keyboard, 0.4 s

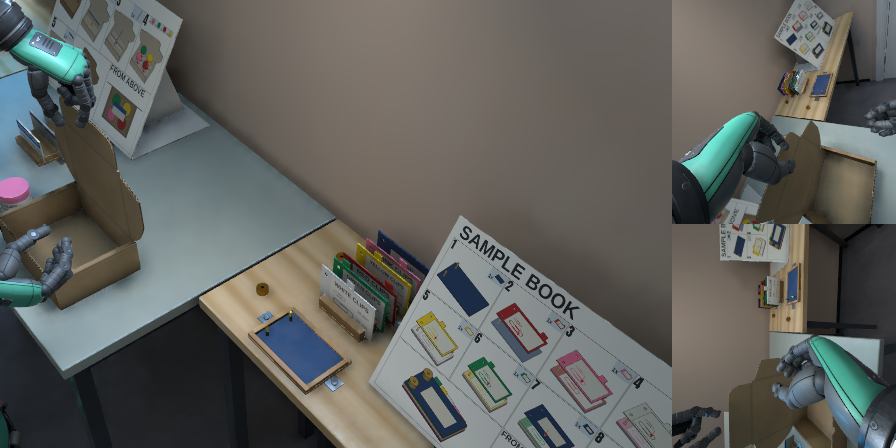R -376 801 819, 30 -13 94, 77 62 -16, 17, tips 15 31 124, 21 63 125, 4 63 125, -12 63 122, -27 65 109. L -373 702 977, 0 100 0, -100 0 5, 6, tips 15 -32 124, 15 -62 125, 6 -44 74, -10 -40 66, -21 -39 60. Base. Camera 1000, 3 68 74, 100 -4 0

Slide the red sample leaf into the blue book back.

R> a5 w10 i5 e3 j1 L> a3 f2 s8 e1
